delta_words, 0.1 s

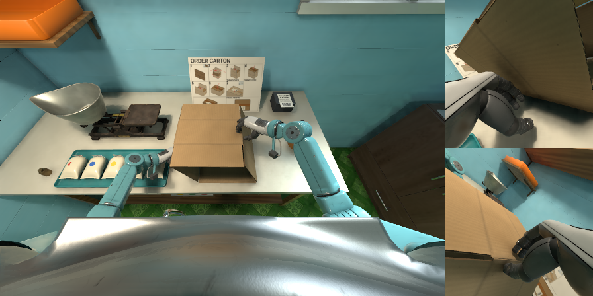R 86 499 376, -30 92 25, -71 -39 59, 26, tips 19 27 125, 21 67 126, 4 67 125. L -186 663 331, 52 85 1, -49 31 -82, 33, tips 16 -23 125, 23 -75 126, 4 -68 125. Base. Head 0 58. Camera 695, 0 85 52, 100 0 0

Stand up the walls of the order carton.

R left 16 down 7 near 1 open 3t496497500i500501500m500499500 L left 39 up 21 near 42 tipaway 6 cw 6 tipleft 6 close 4t499499500i498507499m500499500 B500500500
